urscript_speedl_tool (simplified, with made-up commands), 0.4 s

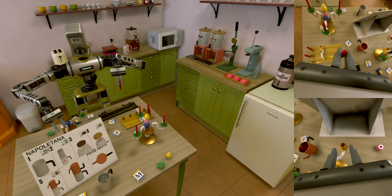R -581 738 793, 55 72 -42, -60 0 -80, 36. L -221 585 1090, 13 74 -66, -98 0 -20, 11. Base. Camera 914, -2 55 84, 100 3 0

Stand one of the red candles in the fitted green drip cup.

right: speedl(in_tool([-0.041, 0.135, -0.063, -0.26, 0.03, 0.27]), a=5)
right: rq_move(126)
left: speedl(in_tool([-0.010, 0.210, 0.078, -0.27, 0.02, 0.28]), a=5)
left: rq_move(254)
set_base([0.000, 0.000, 0.000])
